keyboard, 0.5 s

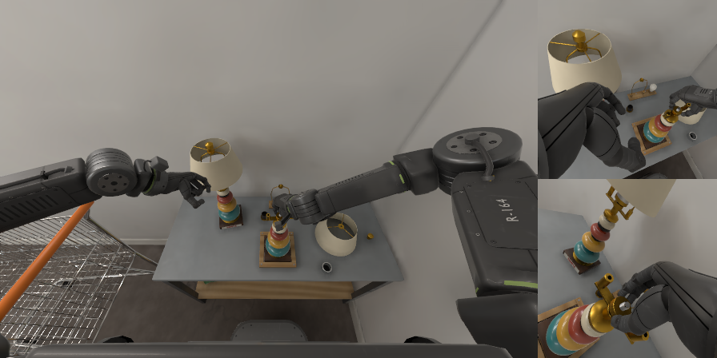R 40 541 320, 0 100 0, -46 0 89, 24, tips 12 20 105, 21 56 107, 5 57 106, -9 34 56, -18 33 50. L -161 384 278, 64 72 -25, -3 -31 -95, 23, tips 13 -15 91, 14 -64 91, 5 -37 63, -8 -33 55, -18 -33 50. Base. Head 0 48. Camera 856, 0 74 67, 100 0 0

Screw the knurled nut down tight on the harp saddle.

R> a2 r1 s1 k1 e40 x16 thumb 2 11 -3 index -1 -5 -2 middle 0 -2 -3 ring 0 0 -3 little 1 0 -1 L> a1
